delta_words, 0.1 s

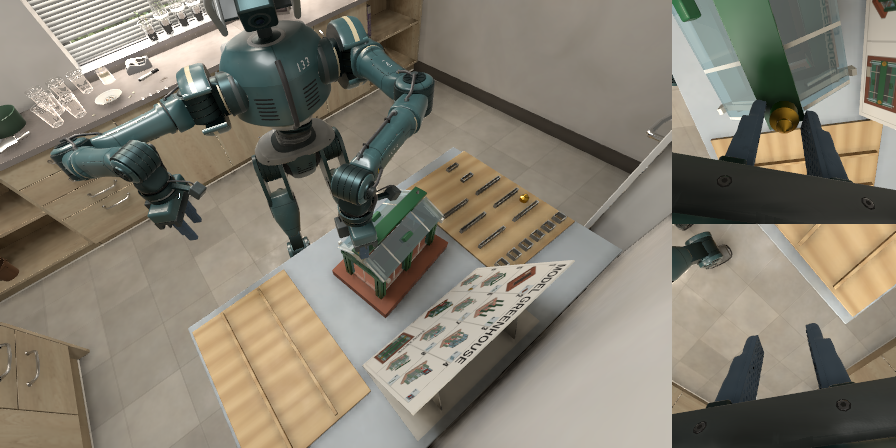R -412 549 416, 0 100 0, 9 0 -100, 40. L -23 608 367, 0 100 -1, 25 -1 -97, 34. Base. Camera 1641, -11 81 58, 99 13 0

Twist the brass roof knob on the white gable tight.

R right 0 tipaway 0 L away 1 ccw 29 B500500500
